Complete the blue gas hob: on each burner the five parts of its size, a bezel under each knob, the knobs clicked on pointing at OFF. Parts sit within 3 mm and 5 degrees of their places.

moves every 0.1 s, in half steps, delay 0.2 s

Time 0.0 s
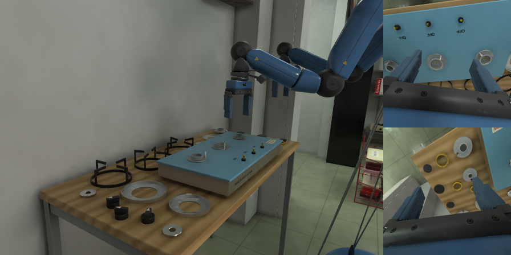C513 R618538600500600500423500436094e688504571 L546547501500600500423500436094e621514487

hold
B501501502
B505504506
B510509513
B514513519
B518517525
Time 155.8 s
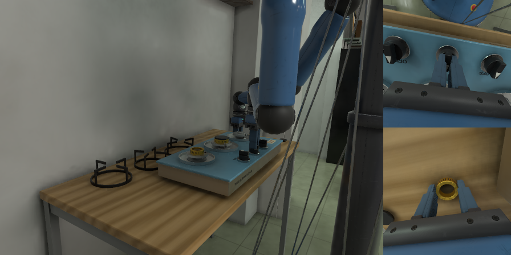C513 R568601614500600500445500417040e610521549 L565579505500600500444500417011e558533426

hold
hold
hold
hold
R500498500
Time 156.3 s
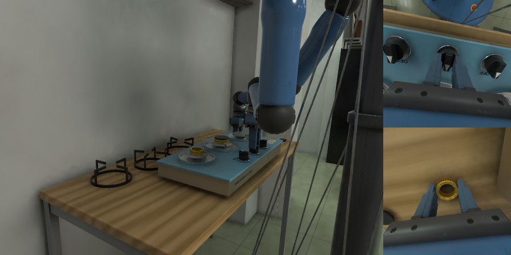C513 R568601614500600500445500417040e610520549 L565578505500600500444500417024e558533426

R499488497 L498488499
R499474495 L497474501
R498452485 L489460507
R493430473 L475454518
R490414454 L450464538501504503500
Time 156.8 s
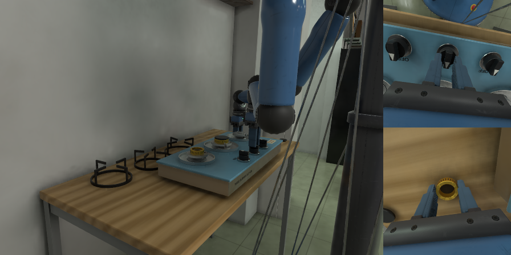C513 R568598613500600500445500417040e611521548 L565576505500600500444500417024e558533427

R485410435 L425480556503508506500
R480424416 L407488566505510508500
R477440401 L399490573505510508500
R475454390 L397494576507512509500
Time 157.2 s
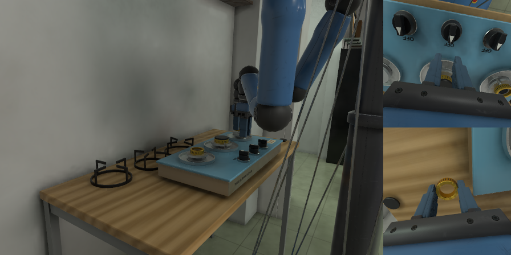C513 R566580604499600501445500417040e614526539 L554568513498600501442500419024e558534436

R474464387 L397500576508514510500
R478478399498500499500 L398510574508514510500
R483490415 L400520575508514510500
R486496441 L403534573508514510500
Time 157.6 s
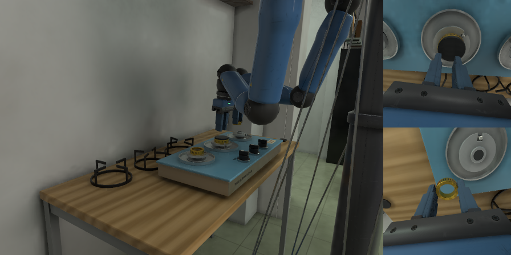C513 R561570581500600501445501417040e617530527 L532567529493600506435500424024e554532451

R491498464 L409544572508512510500
R496500484 L419544562508510507500
L433536551506506506500
R500500500 L455526536
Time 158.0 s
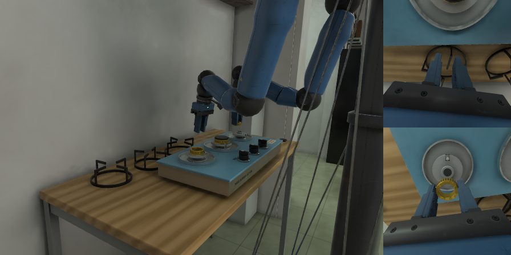C513 R558568567500600500444500417040e620532521 L510574545488599512427500431024e546528464

L475516522503502502500
L490506508502502501500
L497500501
hold
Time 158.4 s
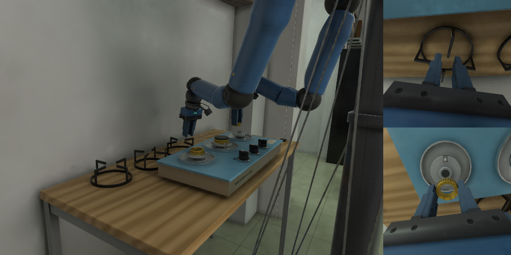C513 R558568567500600500445500417040e620532521 L499580553486598515425500434024e541523472

hold
hold
hold
R509508493 L501508498
R519518488 L501518498
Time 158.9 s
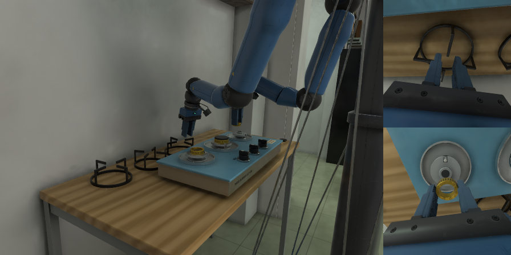C513 R558568567500600500445500417040e620532521 L499580554486598515425500434024e541523472

R519526488 L502524497
R515530490 L499524497
R509524493 L499524497
R503518499 L498520499
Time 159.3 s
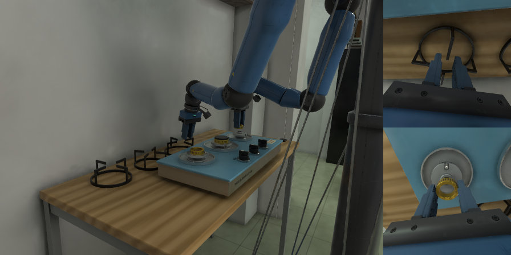C513 R561572565500600500445500417040e623532519 L499584553486598515425500434024e541523472

R500512500 L500518500
R500510500 L500516500
hold
hold
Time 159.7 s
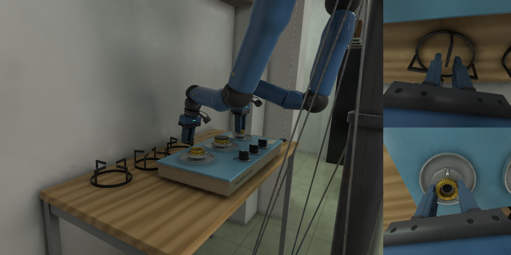C513 R562577564500600500445500417040e625533517 L498589553486598515425500434024e541523472

L500500500
R500502500500500500513 L500500500500500500476
L500500500
hold
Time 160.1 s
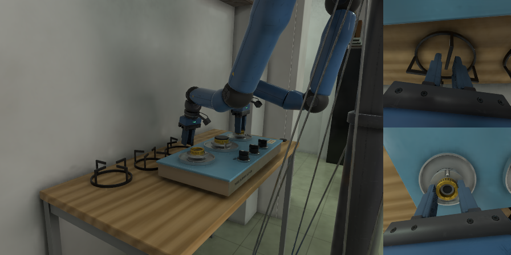C513 R562577564500600500445500417040e625533517 L498590553486598515425500434024e540523472

hold
hold
hold
hold
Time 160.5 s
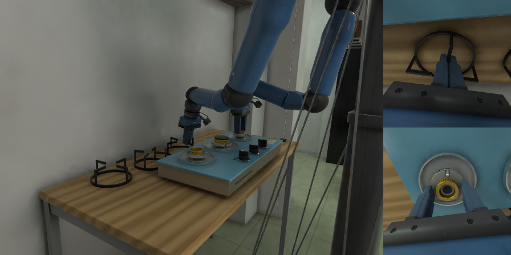C513 R562577564500600500445500417053e625533517 L498590553486598515425500434006e540523472

hold
R500484500 L501488498
R503468502500500500504 L504470498
R518462513 L506444497502498501500
R538462527 L512420491502496501500
R566478549 L521404484500492500500
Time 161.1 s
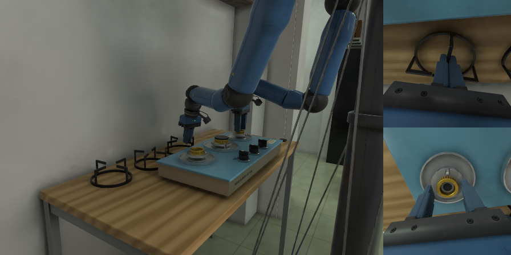C513 R562574564500600500445500417053e625533518 L499587553487598515425500434006e541524472

R590498567 L533398475500490500500
R602518575 L554410460502488501500
R605532578 L574426446502486501500
R605540578 L587444435500484500500
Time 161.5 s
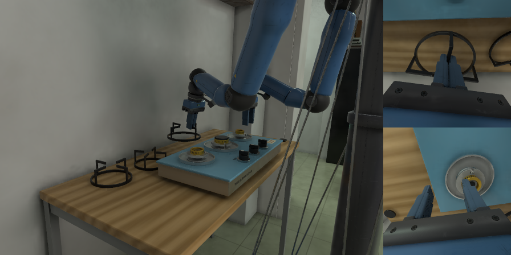C513 R575569575500600500445500417057e627533518 L503568549486598515429500430006e543525469

R605540578 L592462431500484500500
R605542578 L595480426500486500500
R605542578 L597494427500488500500
R604542580 L584502436502490501500
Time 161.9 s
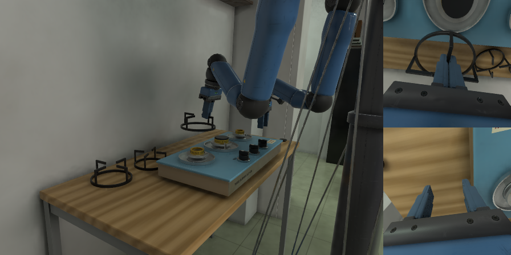C513 R598577592499600499445499417057e630533521 L521555536484598513437500422006e552530458

R602542579 L570504448503492499500
R593538571 L549504464503494499500
R580534561 L529506478
R558524544 L513504489
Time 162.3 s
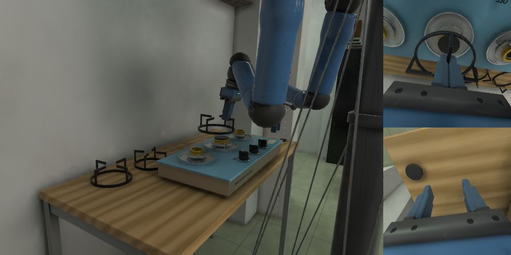C513 R621587609499600499445499417057e632531531 L540555522483598513443501418006e558533443

R533514527
R514506511
hold
R500498500
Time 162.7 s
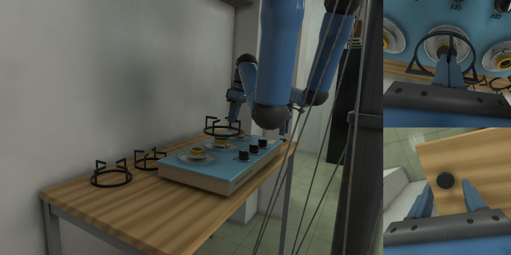C513 R634592619500600499445499417057e635528540 L544556519483598513444502417006e558533439

hold
hold
hold
R500506500 L500512500
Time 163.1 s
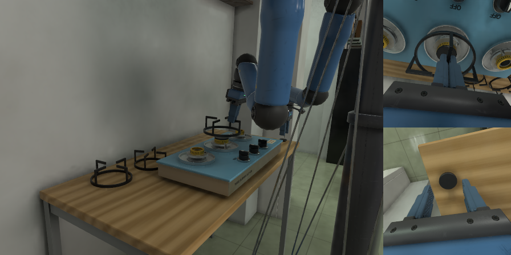C513 R634592620500600500445500417057e635528540 L544556519483598513444502417006e558533439

R499510497 L500526500499500502500
R499514497 L501536498
R499516497 L501540498
R498516499 L499538497497500501500
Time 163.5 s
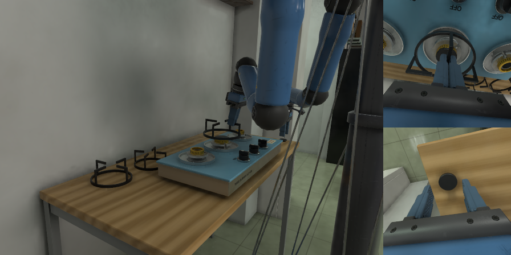C513 R634594620500600500445500417057e635528540 L544560519483598513445501417006e558534438

R498516499 L500532500
R500516500 L500524500
R501514498 L502522497
R501514498 L501518498
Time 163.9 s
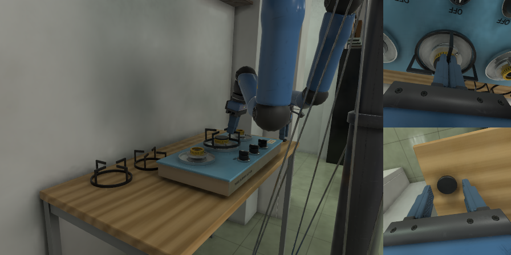C513 R634598619500600500445500417057e635528540 L544568519482598512445500417006e558534436

R500514500 L501514498
R500508500
L501506498
hold
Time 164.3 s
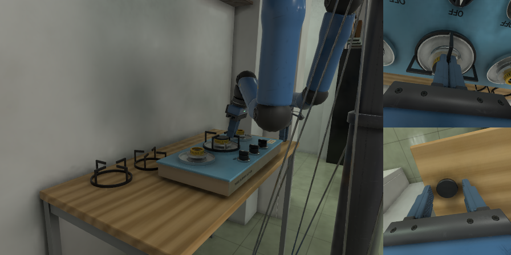C513 R634601619500600500445500417057e635528541 L544572519481597513445500417006e558534434

R500500500500500500473 L501504498498500496511
hold
hold
L500502500
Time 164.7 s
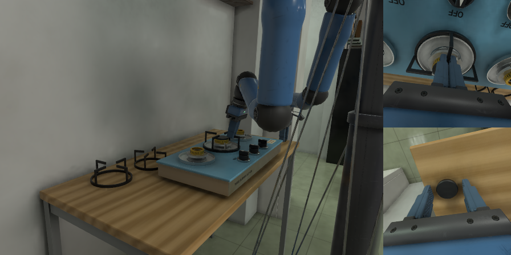C513 R634601619500600500445500417057e635528541 L544572519481597513445500417006e559534434

hold
hold
hold
hold
